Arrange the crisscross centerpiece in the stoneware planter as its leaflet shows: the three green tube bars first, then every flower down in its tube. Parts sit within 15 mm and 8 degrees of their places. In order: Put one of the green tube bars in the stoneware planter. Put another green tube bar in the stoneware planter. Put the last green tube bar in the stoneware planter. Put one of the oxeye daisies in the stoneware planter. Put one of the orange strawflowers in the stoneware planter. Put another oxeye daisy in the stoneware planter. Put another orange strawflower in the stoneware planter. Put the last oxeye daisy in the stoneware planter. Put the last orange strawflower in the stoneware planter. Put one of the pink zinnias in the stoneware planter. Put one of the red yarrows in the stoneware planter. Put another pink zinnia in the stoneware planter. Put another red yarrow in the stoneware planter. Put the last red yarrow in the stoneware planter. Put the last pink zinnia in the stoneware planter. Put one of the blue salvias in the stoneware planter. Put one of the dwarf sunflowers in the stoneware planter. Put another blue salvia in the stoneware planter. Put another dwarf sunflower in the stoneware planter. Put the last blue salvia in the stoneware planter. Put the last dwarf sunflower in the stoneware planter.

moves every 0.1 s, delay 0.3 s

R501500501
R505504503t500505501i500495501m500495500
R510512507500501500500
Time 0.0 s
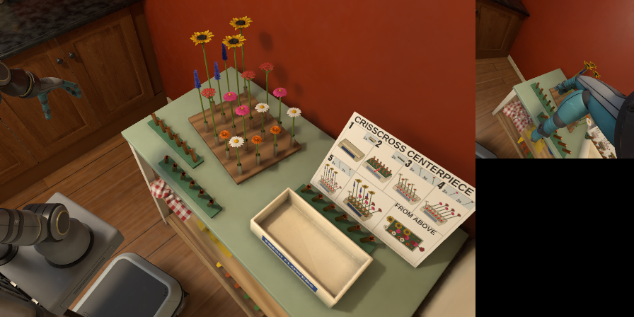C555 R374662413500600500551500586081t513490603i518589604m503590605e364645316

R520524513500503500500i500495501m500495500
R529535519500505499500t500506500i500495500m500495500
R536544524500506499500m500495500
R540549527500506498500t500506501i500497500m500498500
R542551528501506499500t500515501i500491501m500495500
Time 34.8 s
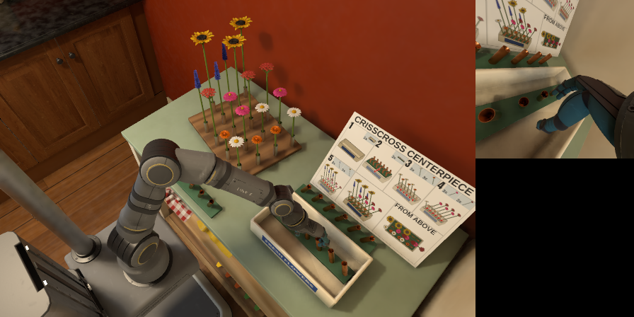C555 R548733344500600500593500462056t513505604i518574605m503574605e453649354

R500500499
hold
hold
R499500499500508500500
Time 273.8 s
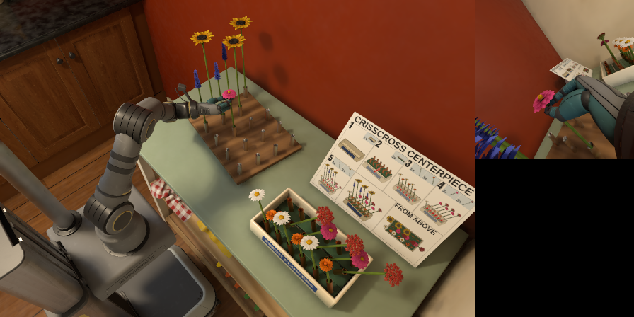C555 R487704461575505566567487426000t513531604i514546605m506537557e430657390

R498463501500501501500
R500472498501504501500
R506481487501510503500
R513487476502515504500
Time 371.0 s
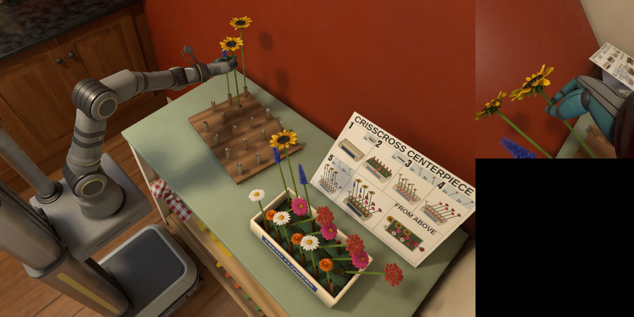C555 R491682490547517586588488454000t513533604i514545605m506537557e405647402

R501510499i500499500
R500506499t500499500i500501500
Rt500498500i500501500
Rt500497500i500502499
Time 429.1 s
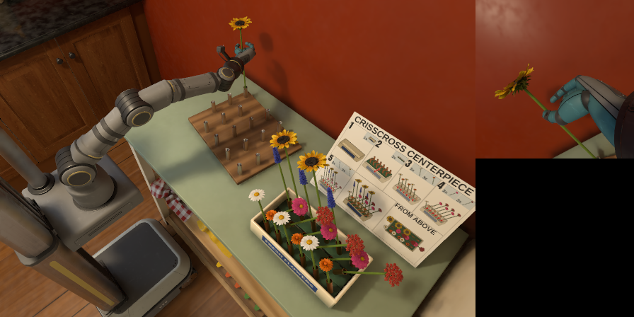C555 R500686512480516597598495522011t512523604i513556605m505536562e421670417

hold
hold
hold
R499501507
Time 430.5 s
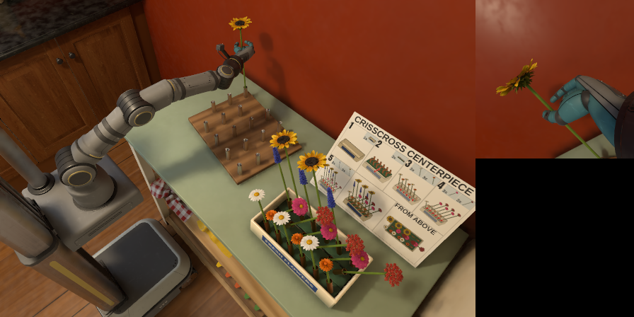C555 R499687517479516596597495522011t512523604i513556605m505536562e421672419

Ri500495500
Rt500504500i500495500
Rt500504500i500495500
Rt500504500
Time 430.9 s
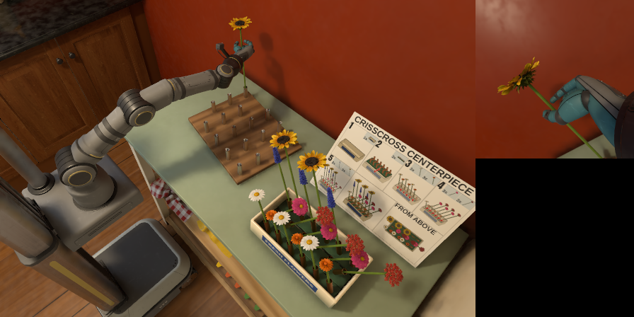C555 R499687518479516597598495522008t512525604i513554605m505536562e421672419

Rt500501500
Rt501504499i501495499m500500498
R500499500
R500495500m500500497
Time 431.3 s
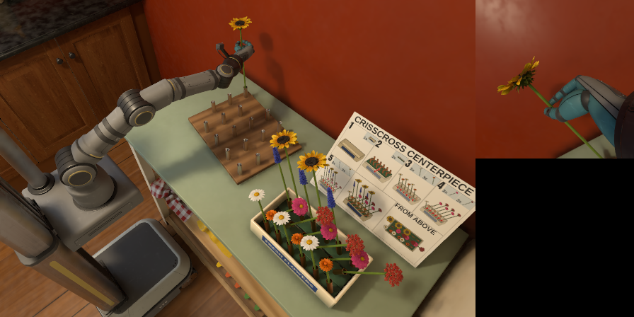C555 R499687518479516597598495522000t513530604i513548606m505536562e421672419

R500491501t500503499i500496499m500500497
R499487501
R499486501t500504499m500500498
R499489501
hold
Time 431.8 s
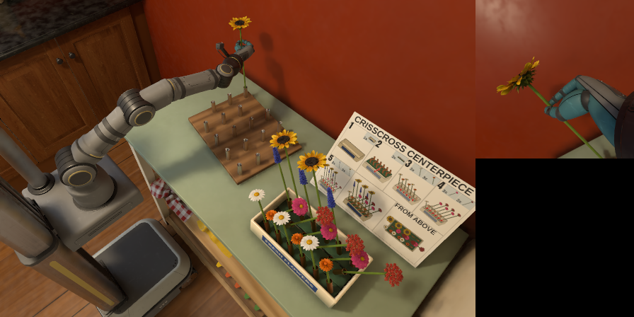C555 R499686518479516597598495522000t513531604i514546605m505537559e421672419

hold
hold
hold
R500489500
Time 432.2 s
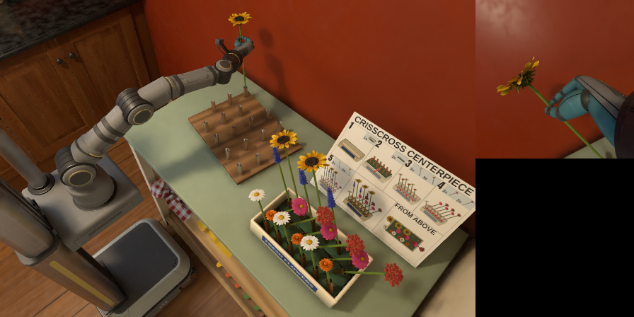C555 R498682518479516597597495522000t513531604i514546606m505537557e421672420

R499479502
R497466503
R496460504
R496461503500499500500
R495467500499497500500
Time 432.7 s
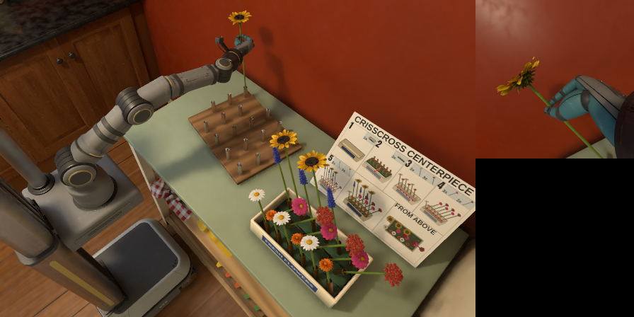C555 R499680519479516597598495522000t513531604i514546606m505537557e420671420

R487475493498491500500
R478479485496486500500
R466482475494481500500
R458484467493479500500
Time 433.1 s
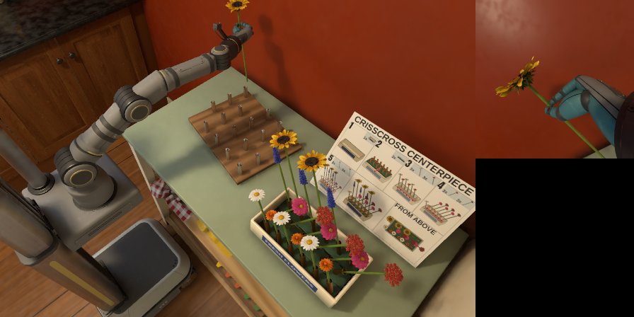C555 R497668520478516596597495523000t513531604i514546606m505537557e419671422

R451487463492477501500e480465476
R450489462492478501500
R456493467493480501500
R466496474495484500500
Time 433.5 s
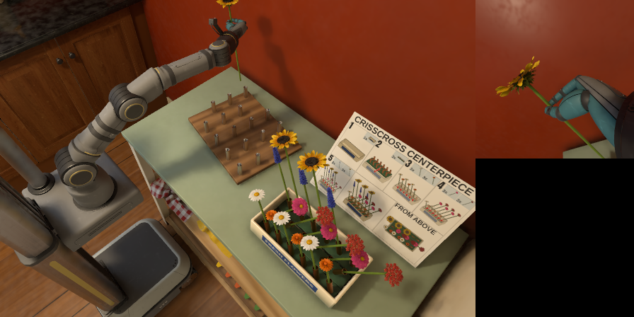C555 R488663514463521590592497539000t513531604i514546606m505537557e416665418

R479498483
R489499492498494500500
hold
R499500499
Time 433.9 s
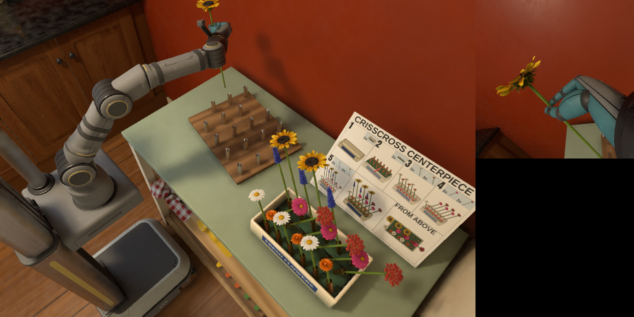C555 R473660503445527579582501557000t513531604i514546606m505537557e410656411

hold
hold
B500499500
B500494500
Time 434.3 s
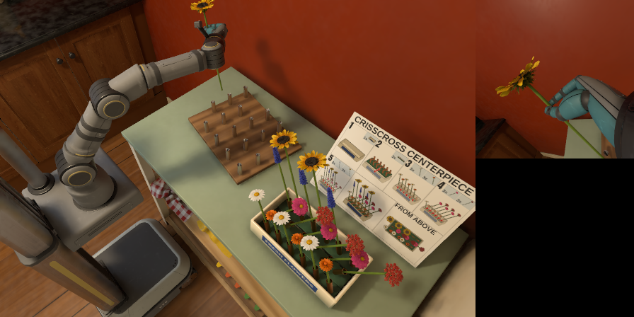C555 R470660501441529575579502561000t513531604i514546606m505537557e410655410

B500487500
B500480500
B500473499
B500466499
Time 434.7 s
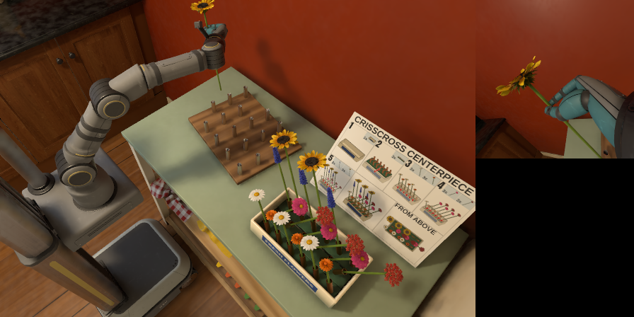C555 R470660500441529575579502562000t513531604i514546606m505537557e410655410

B500459499
B500453500
B499448499
B499443499
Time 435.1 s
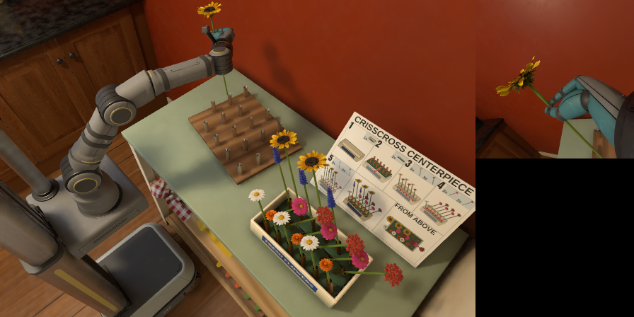C555 R477660493441529575579502561000t513531604i514546606m505537557e417655403

B499437499
B500433499
B500429499
B500426499
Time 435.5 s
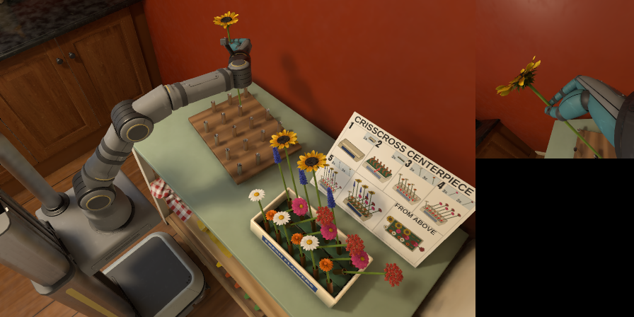C555 R491660478441529575579502561000t513531604i514546606m505537557e431655388

B499423499
B499422498
B500420498
B500420499
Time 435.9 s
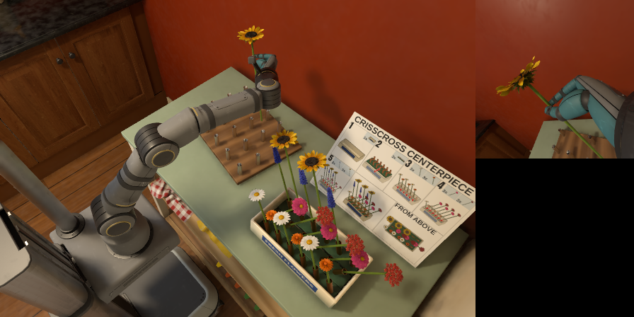C555 R511660457441529575579502561000t513531604i514546606m505537557e450655367

B500420499
B499421499
B499422499
B499424499
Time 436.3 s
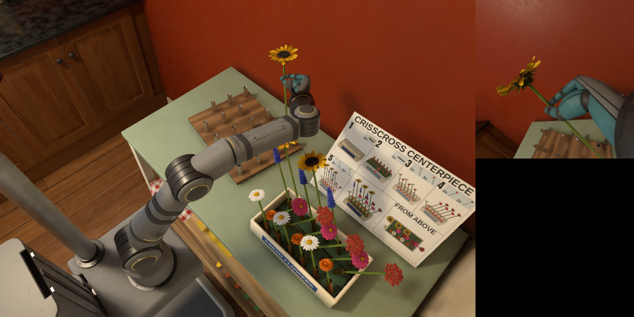C555 R533660434441529576579502561000t513531604i514546606m505537557e471655344

B500427498
B500430498
B500434499
B500438499
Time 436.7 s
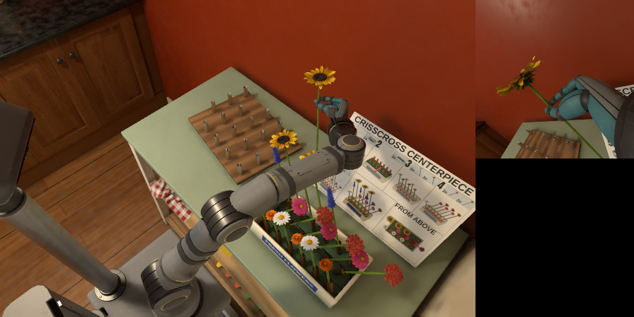C555 R554660410442529576580502561000t513531604i514546606m505537557e492655321

B500443499
Rt502503499 B499449499
B499455500
B500461500
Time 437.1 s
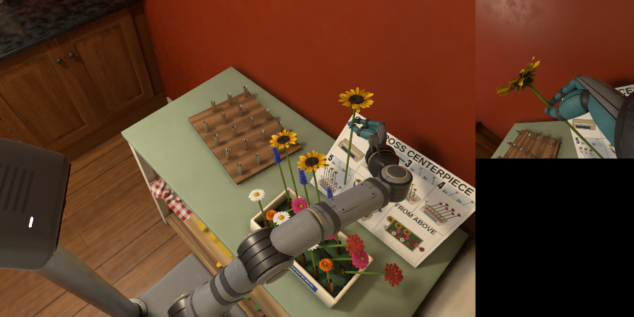C555 R573660390442529576580502560000t513531604i514546606m505537557e510655301

B500468499
B500475499
B500482500
B500489500
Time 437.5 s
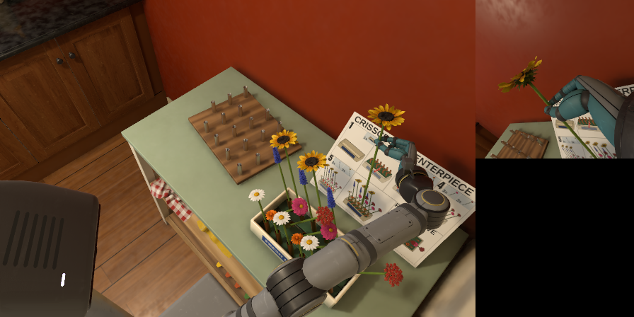C555 R584660377442529576580502560000t514531604i514546606m505537557e523655287

Rt500503499
hold
hold
hold
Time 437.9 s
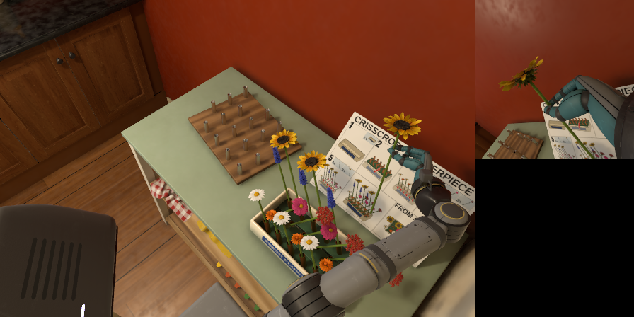C555 R591660370442529576580502560000t514531604i514546606m505537557e528655281

hold
R492500495499497500500
R482500489498493500500
R468501481496487500500
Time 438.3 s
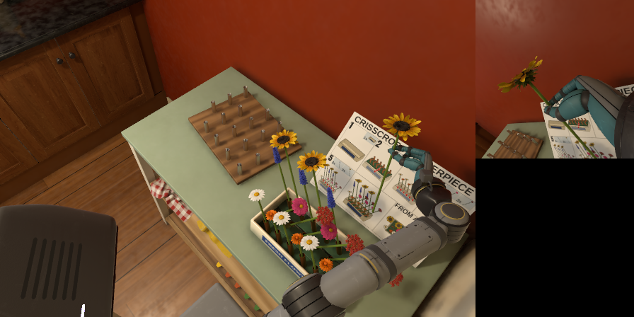C555 R591660370442529576580502560000t513531604i514546606m505537557e528655281

R456502475495482501500
R448505471494479501500
R446508469493478501500
R450510472493478500500
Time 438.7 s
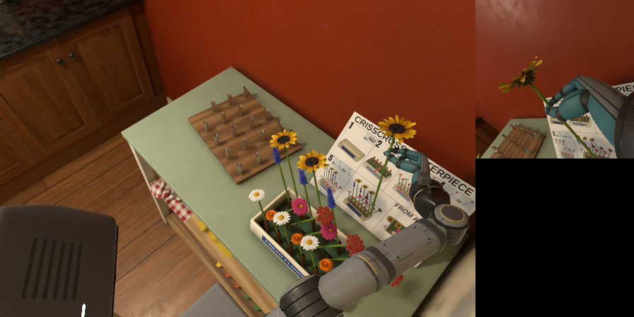C555 R586660367438530573577503564000t513531604i514546606m505537557e526653280

R458511476494480500500
R471511482495483500500
R483510487496487501500
R492508492497491501500
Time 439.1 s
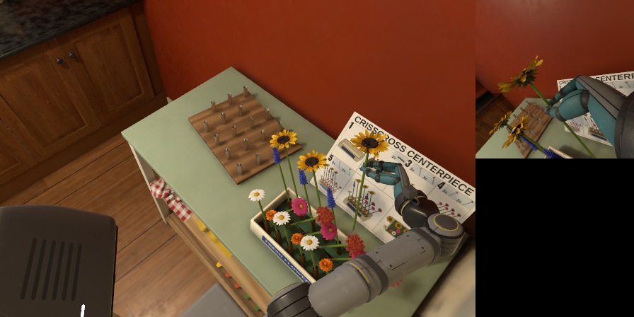C555 R570663358424534555561508579000t513531604i514546606m505537557e520648276

Rt499503499i501496498
hold
hold
hold
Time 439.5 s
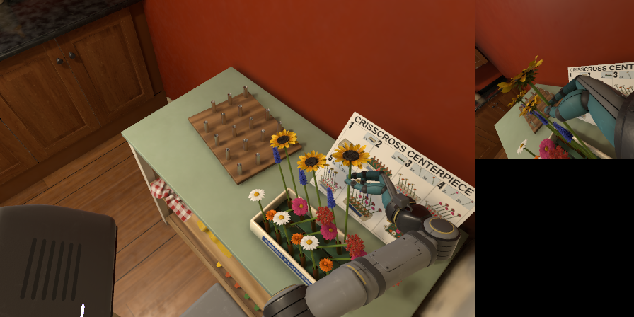C555 R562666353416536541548512587000t513531604i514546606m505537557e519647275

hold
R502502496
R504505491
R506507486499501500500
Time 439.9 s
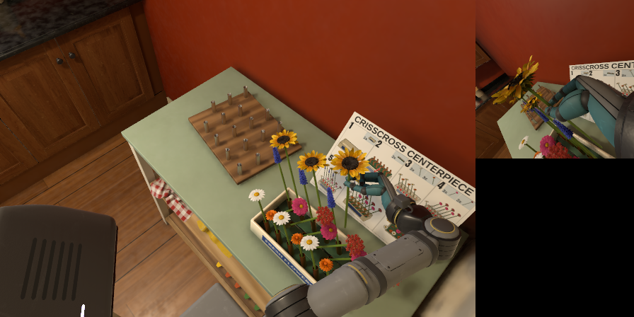C555 R561666352415536539546513588000t512531604i514545605m505537557e520648275

R506508484t502504499
R507508484
R507509484
R507509485499500499500
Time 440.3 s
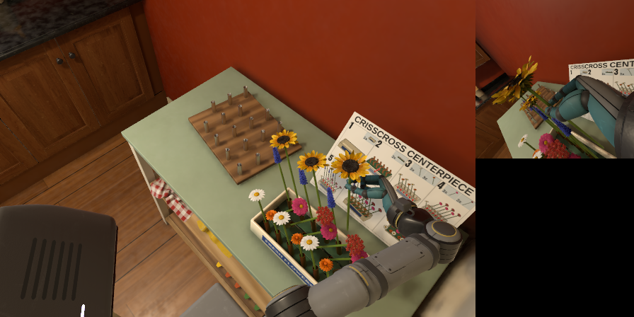C555 R562667351415536539546513588000t512531604i514545605m505537557e520648275

R506509486
R505509489
R504509493
R503507496
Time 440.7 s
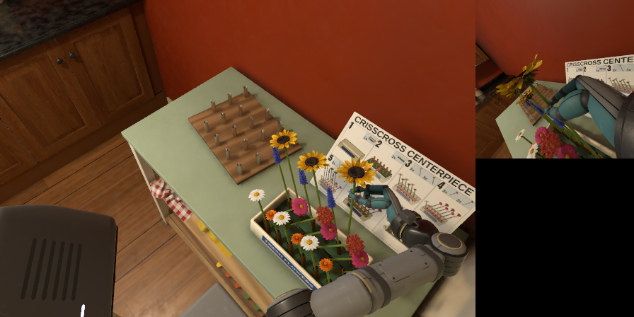C555 R564670345415536539547514587000t513531604i514545605m505537557e520647273

hold
hold
hold
hold
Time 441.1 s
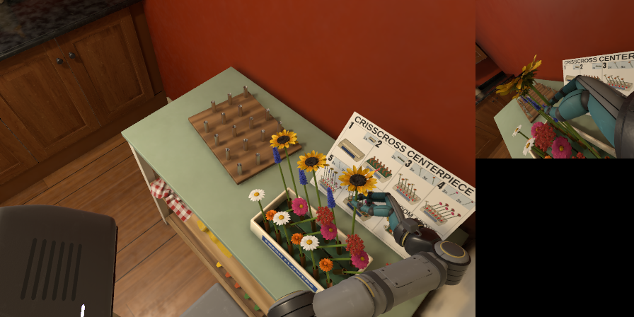C555 R565673342416537539547514587000t513531604i514545605m505537557e521648273

R503503504499500500500
R506507507498500499500
R507512507
R505515504498500499500
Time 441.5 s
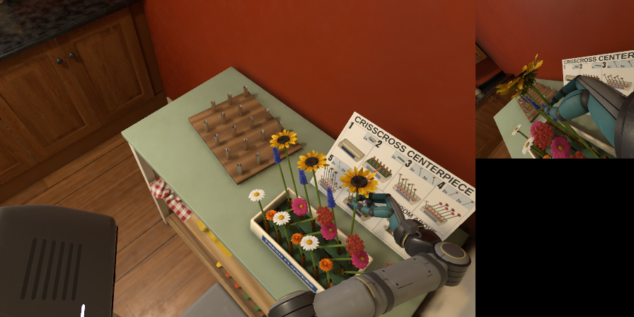C555 R566674342416537539547514587000t513531604i514545605m505537557e521648273

R502517503497501498500
R500519504496501497500
R498521506494501496500
R497523508494501496500
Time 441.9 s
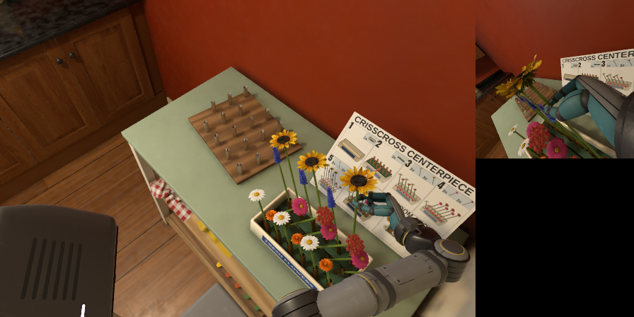C555 R567677344416538538547515587000t513531604i514545605m505537557e523649274

R498524506494500496500
R500523504
R501517501497500498500
Ri500498499
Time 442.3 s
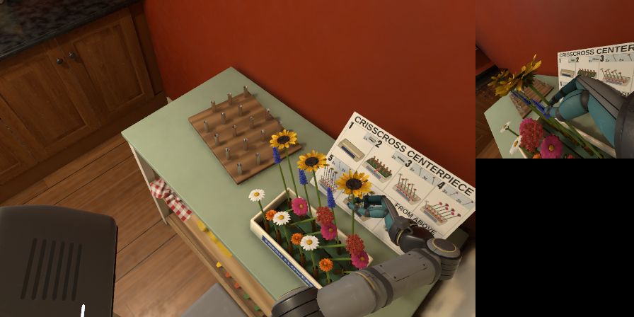C555 R567683345418543537548518586000t513531604i514545605m505537557e522649275

hold
hold
hold
Rt500502500i500498500
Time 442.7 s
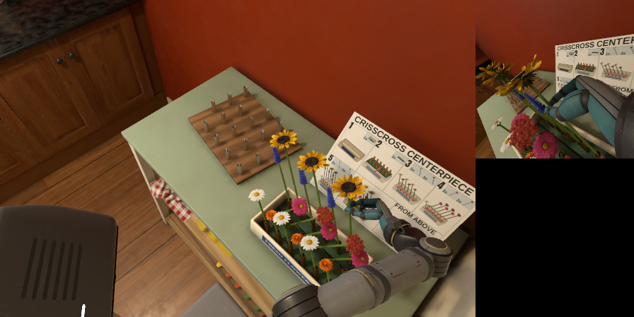C555 R567690346419547535549520585000t513531604i514545605m505537557e523649276

Rt500499500i500499500
Ri500501500
Rt500498500i500502500
Rt501498500i500503500
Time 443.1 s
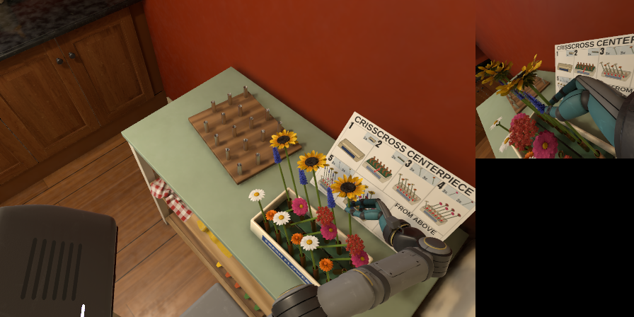C555 R567690346419547535549520585000t513531604i514546605m505537557e523649275

Rt500497500i499503500
Ri499504500m500500501
Rt500498500i500504500m500500502
Rt500498500i500504500
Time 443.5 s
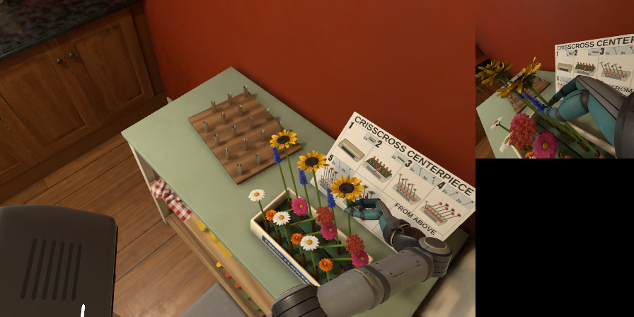C555 R567690346419547535549520585000t513529604i514548605m505537557e523649275

Rm500500502
R504499498m500500502
R510496495m500500502
R520493491t500497500i500503500m500500502
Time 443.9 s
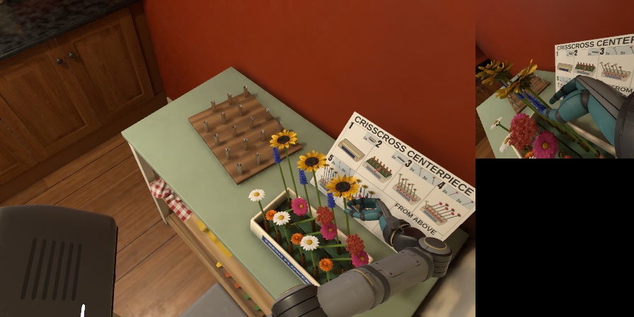C555 R567690346419547535549520585006t513526604i513552605m505537559e523649275

R529489486
R533485484
R532480485i499501500
R525472489
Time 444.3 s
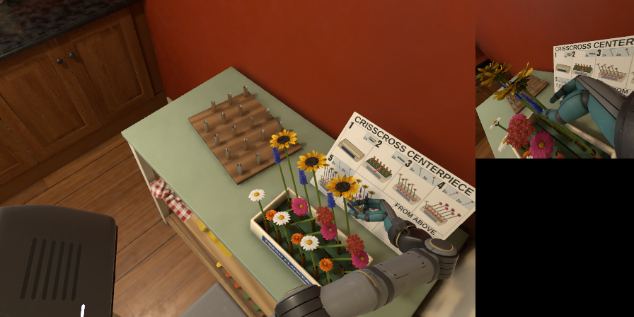C555 R570688345419547535549520585009t513524604i513554605m505536562e524650276

R515464493
R507460496
R502461498
R501470499
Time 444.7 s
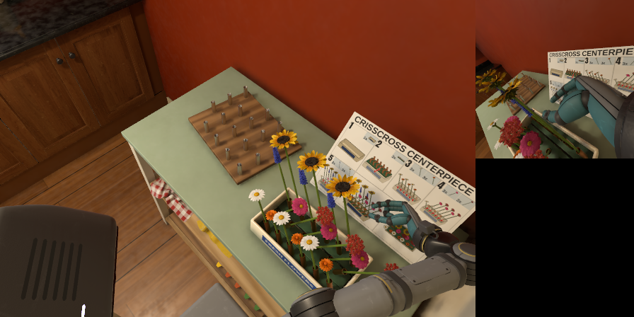C555 R580682341419547535549520585011t513523604i513556605m505537562e531655276

hold
hold
hold
R500499500
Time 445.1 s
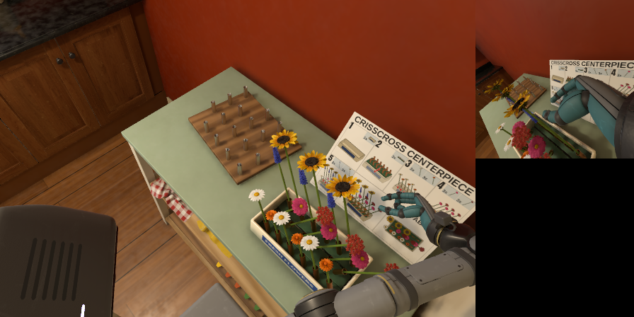C555 R581671340419547535549520585011t513523604i513556605m505537562e533657276

hold
hold
hold
hold
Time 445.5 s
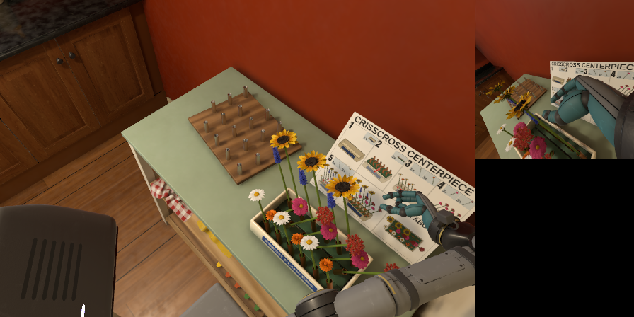C555 R581669340419547535549520585011t513523604i513556605m505537562e534657276

hold
hold
hold
hold
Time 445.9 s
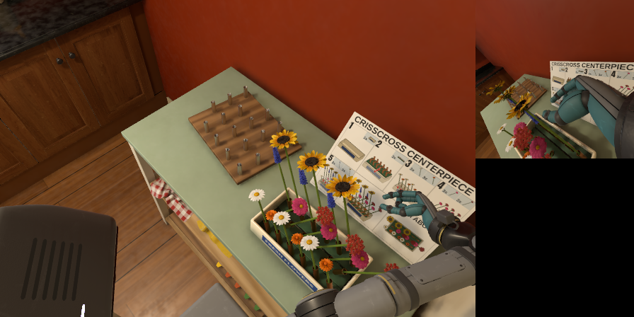C555 R581669340419547535549520585011t513523604i513556605m505537562e534657276

done
